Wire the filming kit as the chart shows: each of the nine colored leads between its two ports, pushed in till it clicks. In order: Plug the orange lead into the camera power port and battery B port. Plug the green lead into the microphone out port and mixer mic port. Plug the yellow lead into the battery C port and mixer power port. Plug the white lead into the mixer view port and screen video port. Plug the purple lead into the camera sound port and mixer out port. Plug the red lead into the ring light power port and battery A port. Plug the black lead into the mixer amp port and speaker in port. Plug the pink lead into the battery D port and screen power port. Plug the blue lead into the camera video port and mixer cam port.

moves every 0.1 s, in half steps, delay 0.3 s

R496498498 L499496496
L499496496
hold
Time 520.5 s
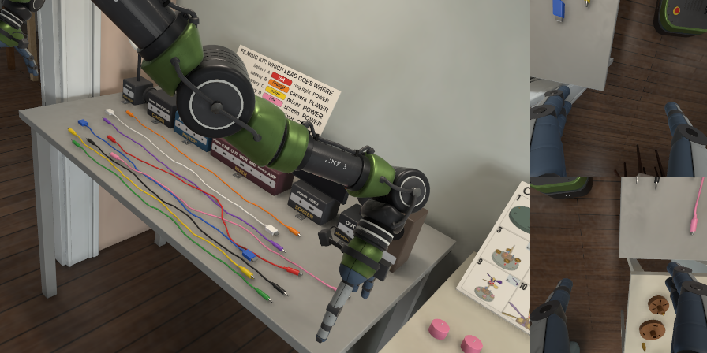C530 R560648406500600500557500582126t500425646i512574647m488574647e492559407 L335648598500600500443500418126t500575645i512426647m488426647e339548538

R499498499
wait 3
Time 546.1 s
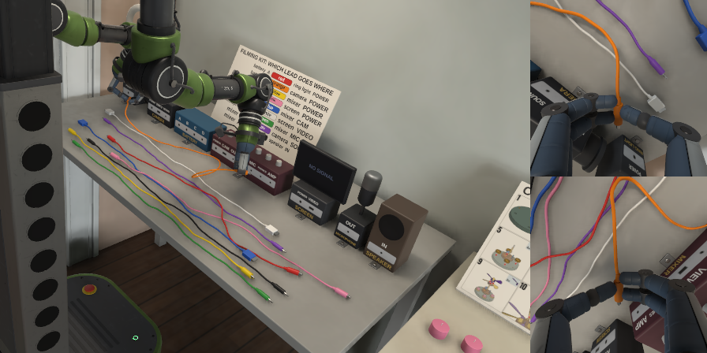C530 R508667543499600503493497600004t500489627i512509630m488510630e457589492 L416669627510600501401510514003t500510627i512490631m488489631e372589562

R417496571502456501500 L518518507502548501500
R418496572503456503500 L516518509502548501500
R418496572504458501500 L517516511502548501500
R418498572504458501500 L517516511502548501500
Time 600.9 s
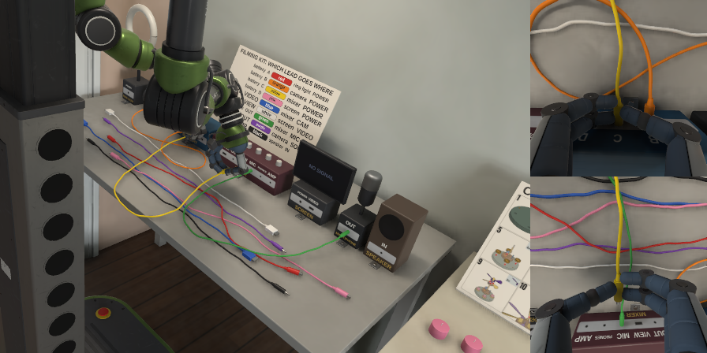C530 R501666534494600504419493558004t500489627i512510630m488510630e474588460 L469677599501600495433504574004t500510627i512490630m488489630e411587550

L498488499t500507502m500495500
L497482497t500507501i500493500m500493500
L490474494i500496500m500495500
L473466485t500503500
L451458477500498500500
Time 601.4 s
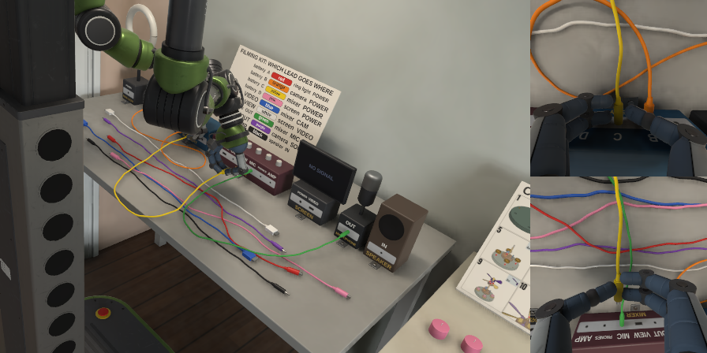C530 R501666534494600504419493558004t500489627i512510630m488510630e474588460 L469675599501600496433504574017t500518629i512483630m488484630e410587550

L433464475500488500500
R497500500 L420476477500476500500
R489500509 L416488492500464500500
R482500524 L414496509502456501500
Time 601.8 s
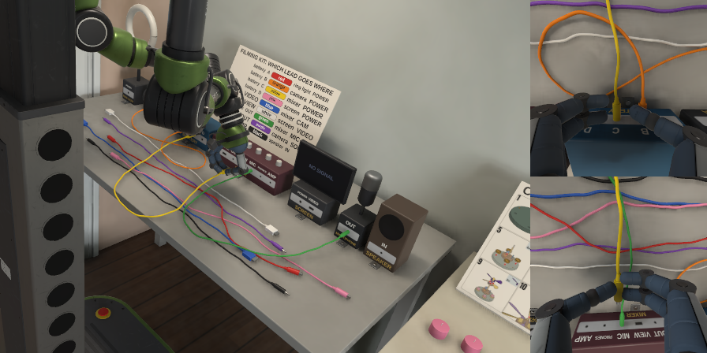C530 R501666534494600504419493558004t500489627i512510630m488510630e474588460 L463669596502600496431504573025t500522629i512480630m488479630e402588545

R466502550 L417500527502452501500
R451504574 L421502541502450501500
R439506588 L425502549500450500500
R434506594 L427502553500450500500
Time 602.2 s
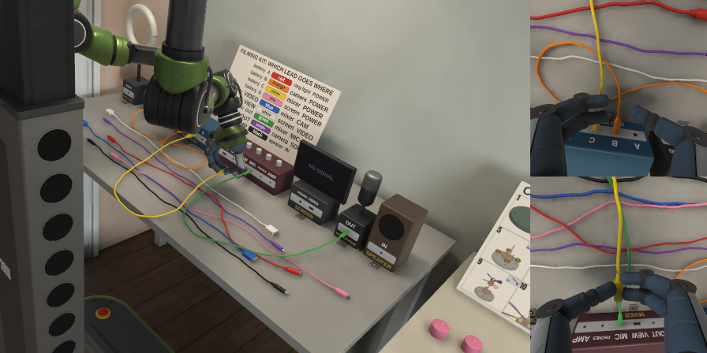C530 R498666538494600504419493558004t500489627i512510630m488510630e475589463 L449668596503600497416504555025t500522629i512480630m488479630e394589541

R436506595 L427502553502452501500
R439508598 L427502553500452503500
R449516598 L427502553502452501500
R462524598 L428502554502450501500
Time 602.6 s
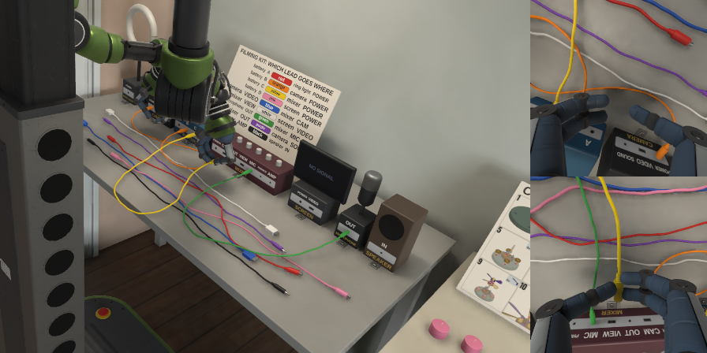C530 R489667551495600504419493558004t500489627i512510630m488510630e475588478 L438668604504600497405505532025t500522629i512480630m488479630e394589541

R486534588 L429502553502450501500
R509538573 L429502553502450501500
R522532552 L429502553502450501500
R521520534 L428502552502450501500
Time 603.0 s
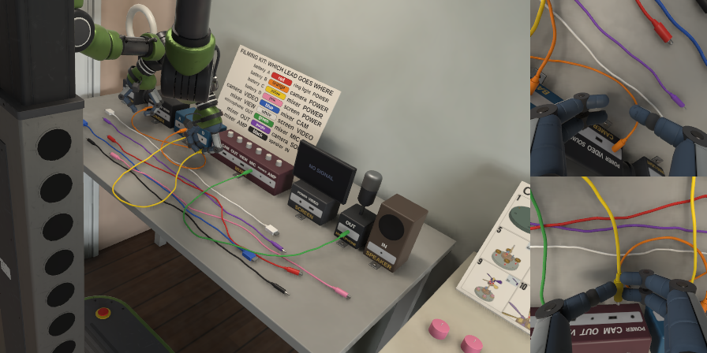C530 R481672570495600504419493558004t500489627i512510630m488510630e474583498 L424669615504600499400504500025t500522629i512480630m488479630e396589545

R516508519 L428500552500450503500
R509504508500500500500 L428500552500452503500
R506500502 L428504552502452501500
R503500500 L430510549502452501500
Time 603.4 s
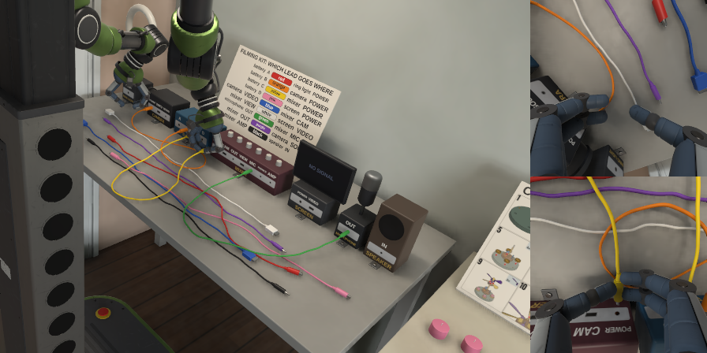C530 R484676578494600504419493558004t500489627i512510630m488510630e474579509 L412670624504600500405504471025t500522629i512480630m488479630e397588552

L440520544502450501500
L450528534502450501500
L466530521502454501500
L480524512502462501500
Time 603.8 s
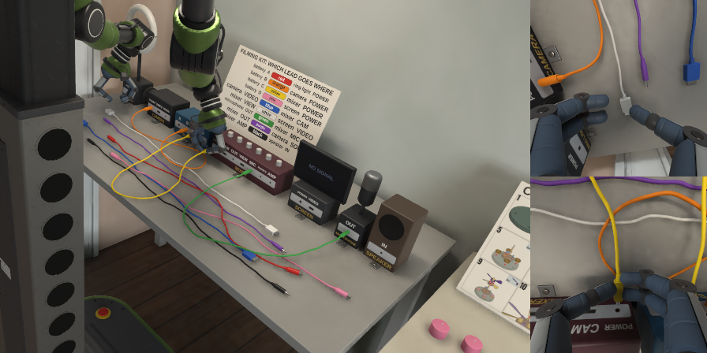C530 R485677578494600504419493558004t500489627i512510630m488510630e475578511 L402671632504600501415504448025t500522629i512480630m488479630e397586562

L491516505502476501500
L496510499500488500500
hold
L500502497
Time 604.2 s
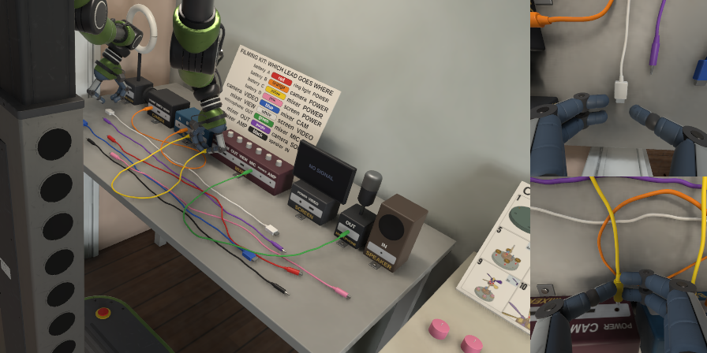C530 R485677579494600504419493558004t500489627i512510630m488510630e475578511 L396676636503600502431504428025t500522629i512480630m488479630e397584569

hold
hold
hold
hold
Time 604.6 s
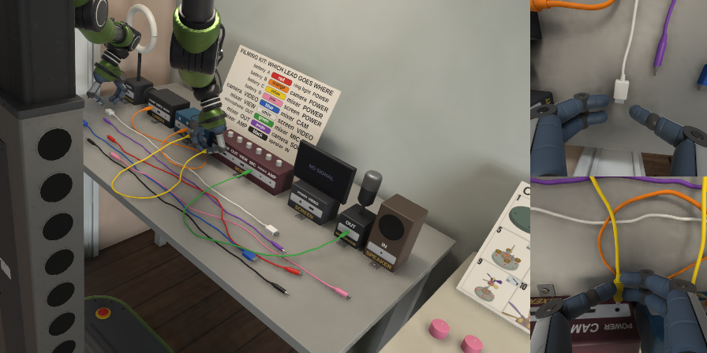C530 R485677578494600504419493558004t500489627i512510630m488510630e475578511 L396677636503600502433504426025t500522629i512480630m488479630e397584570

hold
L500496497
R501498496
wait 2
R500498497
hold
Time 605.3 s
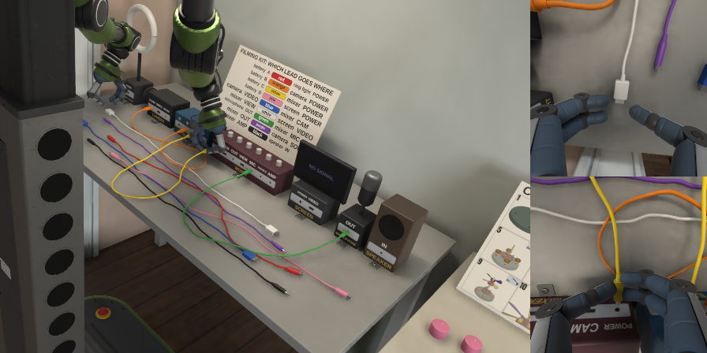C530 R485677578494600504419493558004t500489627i512510630m488510630e475578510 L396677637503600502433504426025t500522629i512480630m488479630e397584570

hold
R504498501499498502500
R509498505
R512498507
R511498509499500502500
R511500509
R511498509
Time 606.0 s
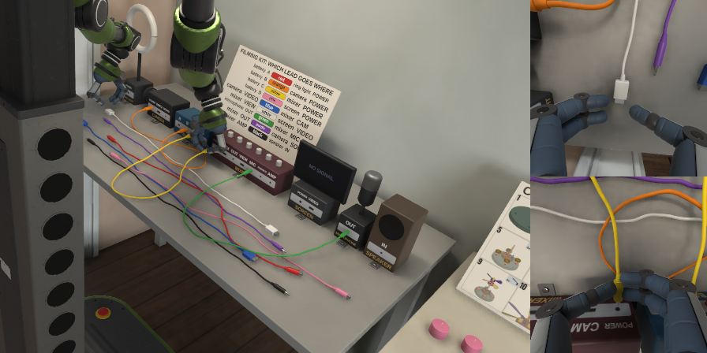C530 R486676579494600503419493558004t500489627i512510630m488510630e475577512 L396677637503600502433504426025t500522629i512480630m488479630e397584570

R511498509
R511496509
R512496513 L501498496
R514494514
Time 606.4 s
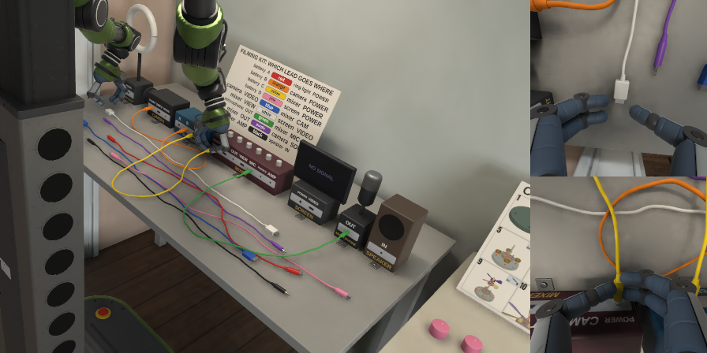C530 R487677581493600502419493558004t500489627i512510630m488510630e476575516 L395677637503600502433504426025t500522629i512480630m488479630e397584570

R517494517
R517494517
R514494514
R511492512503500500500
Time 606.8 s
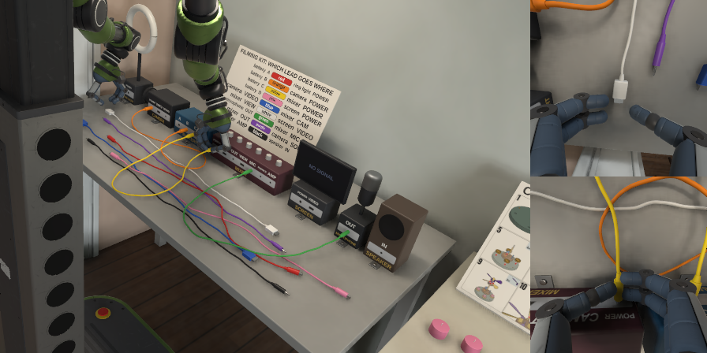C530 R488676582493600502419493558004t500489627i512510630m488510630e476573518 L395677636503600503433504426025t500522629i512480630m488479630e397584570

R508492509
R503494503
R498496499
R497498495
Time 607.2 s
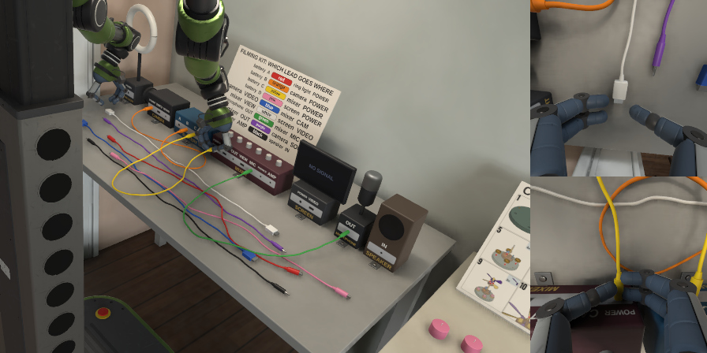C530 R489677582493600502418493557004t500490627i512511630m488510630e477573519 L395677636503600503433504426025t500522629i512480630m488479630e397584570

R497498495
hold
hold
Rt500506497i500493496m500492496
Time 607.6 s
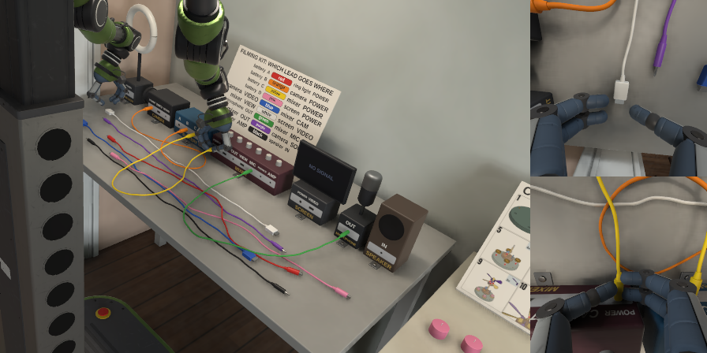C530 R489677582493600503418493557003t500490627i512511630m488510630e476574516 L396677636503600502433504426025t500522629i512480630m488479630e397584570

Rt500507497
Rt500506497i500494496m500493496
R500498497t500501499i500498498m500499498
Rt500495502i500504500m500504500
Rt500493502i500506500m500506500
R500496497t500493502i500506500m500506500
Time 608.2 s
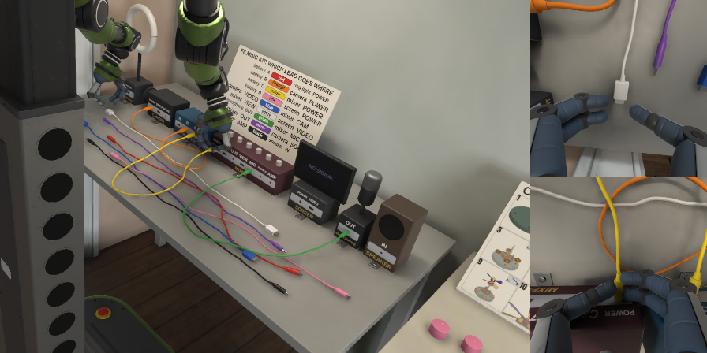C530 R488677582493600503419493558004t500489627i512511630m488510631e476574516 L396677636503600502433504426025t500522629i512480630m488479630e397584570

R500492497m500504500
R500484497t500495500i500505500m500506500
R498478493m500504500
R492468478
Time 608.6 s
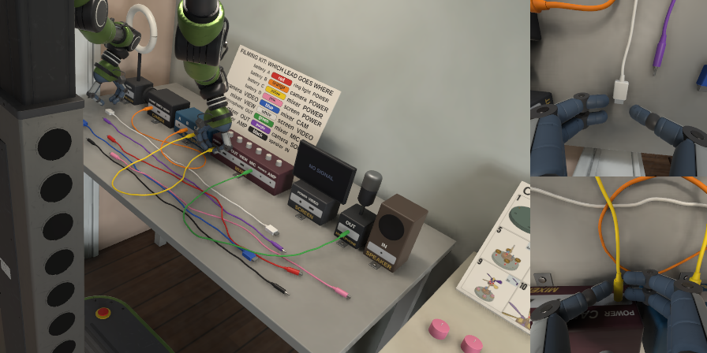C530 R488676582493600503419493558017t500482629i512516630m488516630e476575516 L396677636503600502433504426025t500522629i512480630m488479630e397584570

R485460456t500499500
R481460432500506500500
R483470415500516500500
R495482407500528500500
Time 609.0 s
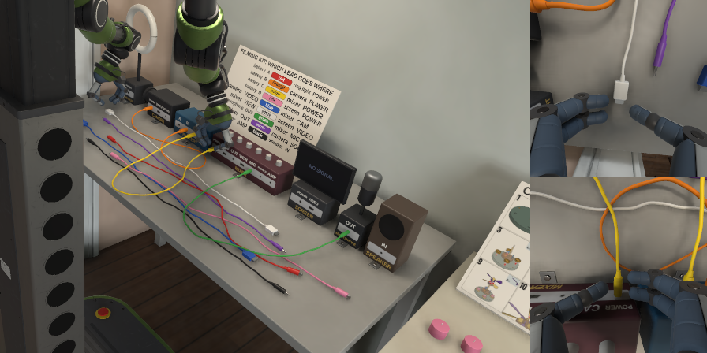C530 R487672579493600503419493558025t500478629i512520630m488520631e476579509 L396677636503600502433504426025t500522629i512480630m488479630e397584570

R512492408500538500500
R531498411497544500500
R547502416497546500500
R556502421497546500500
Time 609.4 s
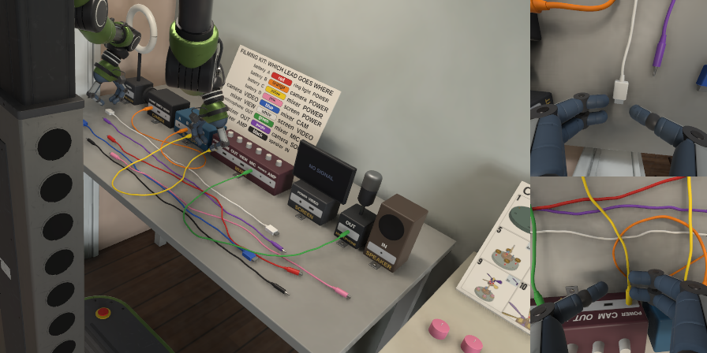C530 R485668567494600504425493565025t500478629i512520630m488520631e476585492 L396677636503600502433504426025t500522629i512480630m488479630e397584570

R560502422498546499500
R562502424498546499500
R562502424498546499500
R562502427498546499500
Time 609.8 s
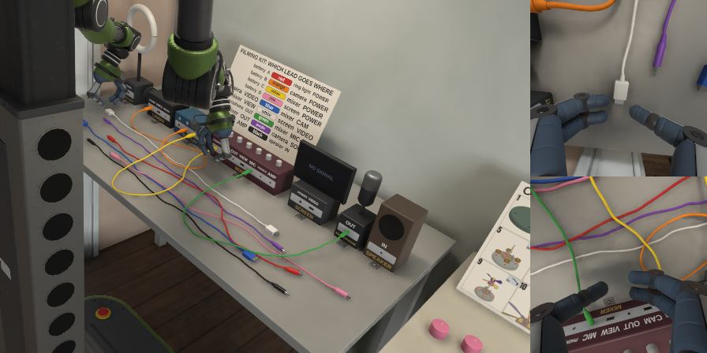C530 R493668553494600504445493583025t500478629i512520630m488520631e477587482 L396677636503600502433504426025t500522629i512480630m488479630e397584570

R560504425498546499500
R562504424500546497500
R562504427501544498500
R562502424501544498500
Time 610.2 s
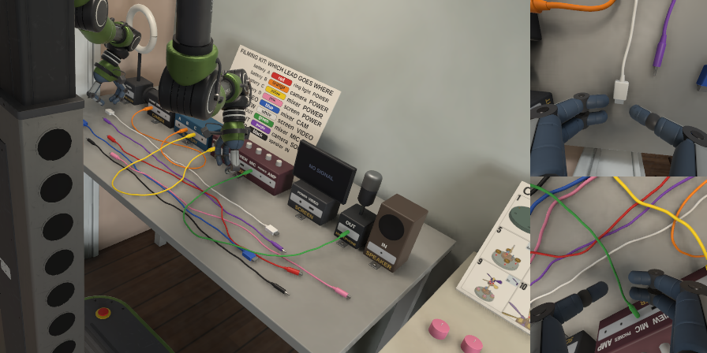C530 R504668541496600505469494595025t500478629i512520630m488520631e478588474 L396677636503600502433504426025t500522629i512480630m488479630e397584570

R562502427501544498500
R562502424501546498500
R562502427501546496500
R560502425500546497500
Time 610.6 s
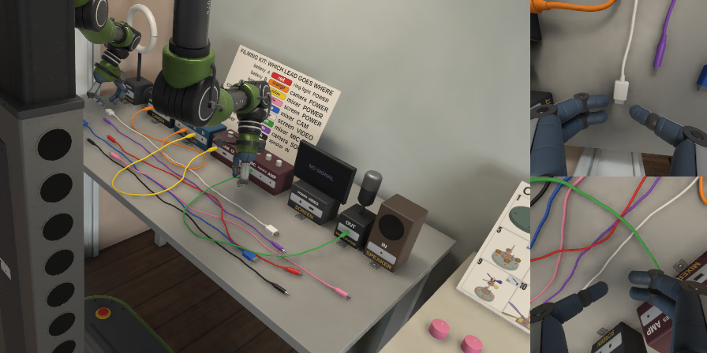C530 R514669529498600506495493600025t500478629i512520630m488520631e476589468 L396677636503600502433504426025t500522629i512480630m488479630e397584570

R560502425500546497500
R562504427498546499500
R562508427498546499500
R557516433496546499500
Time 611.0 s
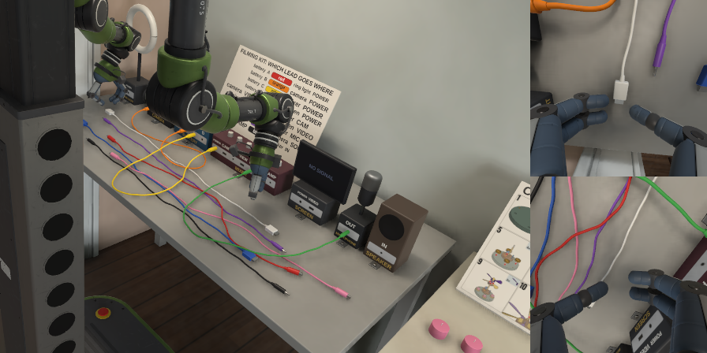C530 R526669515501600507525493597025t500478629i512520630m488520631e475589466 L396677636503600502433504426025t500522629i512480630m488479630e397584570

R547526441493548502500
R535532456493546502500
R522530471496540502500
R510522485497530500500
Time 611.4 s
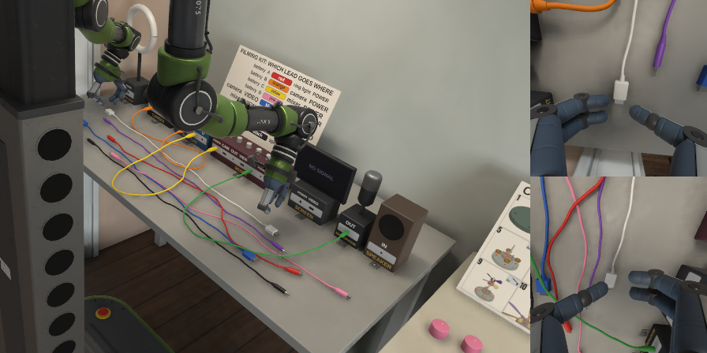C530 R535671505503600506547493588025t500478629i512520630m488520631e477589468 L396677636503600502433504426025t500522629i512480630m488479630e397584570

R505514491 L498498499
R501508496
hold
hold
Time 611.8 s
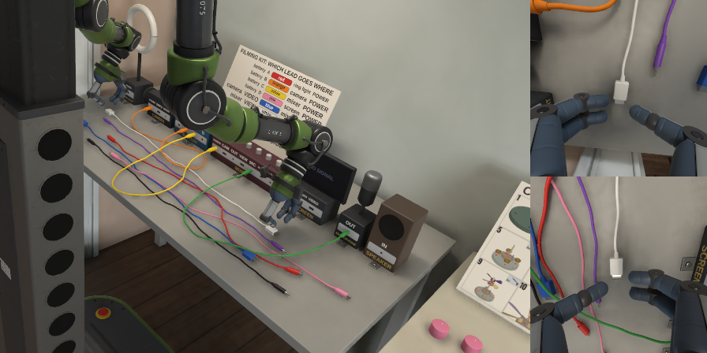C530 R539676500502600503566496575025t500478629i512520630m488520631e481589470 L396677636503600502433504426025t500522629i512480630m488479630e397584570

hold
R500500497
hold
R493504502500502500500 L504502493
R485510508 L512508486
R477520515500502500500 L518520479500502500500
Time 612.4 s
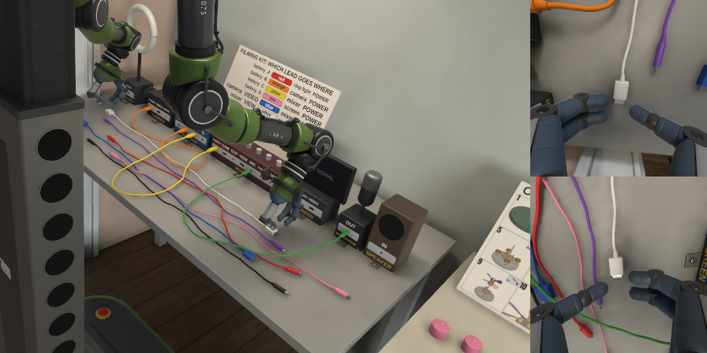C530 R539677500502600503567497574025t500478629i512520630m488520631e481588470 L396677636503600502433504426025t500522629i512480630m488479630e397584570

R475532518500504500500 L522532477500504500500
R480536515 L517536480
R488532508 L510530488
R495520503 L505520494500502500500
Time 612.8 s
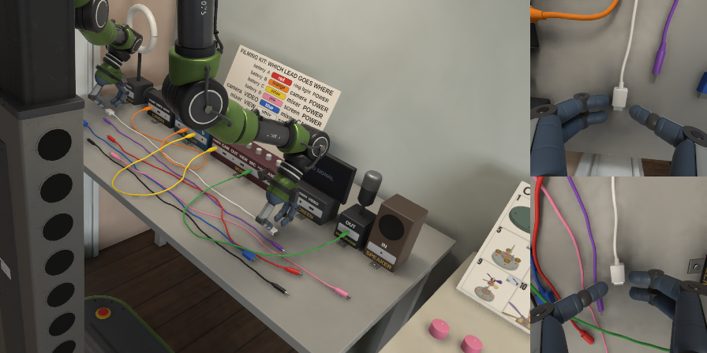C530 R536681502502600502568497573025t500478629i512520630m488520631e481588470 L399681633503600502432503427025t500522629i512480630m488479630e397584569

R497510500
R500506500501502498500 L500506497
Rt500499501 Lt500500501
R500504500t500499502
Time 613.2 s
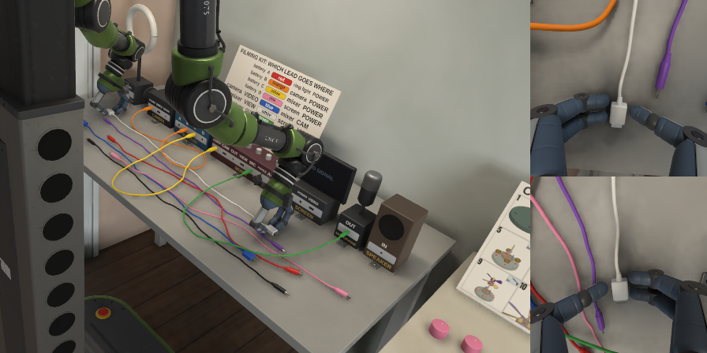C530 R535684503502600502569497573024t500479628i512520630m488520631e482588471 L400684632502600502431503427025t500521629i512480630m488479630e398584570

hold
Rt500503502i500495500m500495500 Lt500497501i500505500m500505500
hold
R500506500t500504501i500495500m500495500 Lt500496501m500505500
Rt500504501i500495500m500495500 Lt500497501i500505500m500505500
